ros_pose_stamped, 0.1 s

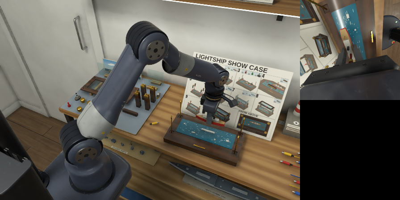R 484 -294 111, 0 0 -100, -100 -1 0, 25. Base. Camera -265 -458 877, 65 39 -66, 47 -88 -6
pose: {position: {x: 0.4840, y: -0.2937, z: 0.1106}, orientation: {x: 0.710, y: -0.704, z: -0.003, w: 0.000}}
gripper: {position: 0.0248}
base: {forward: 0.0000, left: 0.0000, turn_left: 0.000}

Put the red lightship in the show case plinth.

pose: {position: {x: 0.4838, y: -0.2929, z: 0.0779}, orientation: {x: 0.712, y: -0.702, z: -0.001, w: 0.000}}
gripper: {position: 0.0014}
